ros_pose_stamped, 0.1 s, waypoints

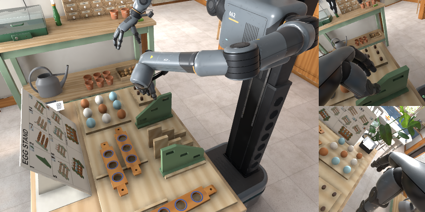R 470 -416 288, 0 0 -100, 100 0 0, 96, tips 17 -13 122, 29 106 123, 6 107 125, -18 107 121. L 488 -106 175, -34 1 -94, 2 100 0, 28, tips 17 -25 124, 26 -69 125, 6 -69 125, -13 -40 67. Base. Camera 840 681 812, -34 -69 -63, -89 45 -2
right_pose: {position: {x: 0.4697, y: -0.4156, z: 0.2883}, orientation: {x: -0.707, y: -0.707, z: 0.000, w: 0.000}}
right_gripper: {position: 0.0960}
right_thumb: {thumb_x: 0.0168, thumb_y: -0.0127, thumb_z: 0.1219}
right_index: {index_x: 0.0291, index_y: 0.1060, index_z: 0.1235}
right_middle: {middle_x: 0.0056, middle_y: 0.1070, middle_z: 0.1246}
right_ring: {ring_x: -0.0180, ring_y: 0.1068, ring_z: 0.1211}
left_pose: {position: {x: 0.4881, y: -0.1062, z: 0.1748}, orientation: {x: -0.009, y: -0.985, z: -0.003, w: 0.173}}
left_gripper: {position: 0.0280}
left_thumb: {thumb_x: 0.0166, thumb_y: -0.0246, thumb_z: 0.1237}
left_index: {index_x: 0.0255, index_y: -0.0688, index_z: 0.1247}
left_middle: {middle_x: 0.0056, middle_y: -0.0692, middle_z: 0.1250}
left_ring: {ring_x: -0.0131, ring_y: -0.0403, ring_z: 0.0668}
base: {forward: 0.0000, left: 0.0000, turn_left: 0.000}

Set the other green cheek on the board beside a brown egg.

right_pose: {position: {x: 0.4705, y: -0.4145, z: 0.2885}, orientation: {x: -0.707, y: -0.707, z: 0.000, w: 0.000}}
left_pose: {position: {x: 0.4847, y: -0.1058, z: 0.1554}, orientation: {x: -0.009, y: -0.986, z: 0.000, w: 0.166}}
left_gripper: {position: 0.0279}
left_thumb: {thumb_x: 0.0167, thumb_y: -0.0245, thumb_z: 0.1237}
left_index: {index_x: 0.0251, index_y: -0.0684, index_z: 0.1244}
left_middle: {middle_x: 0.0056, middle_y: -0.0693, middle_z: 0.1250}
left_ring: {ring_x: -0.0132, ring_y: -0.0403, ring_z: 0.0669}
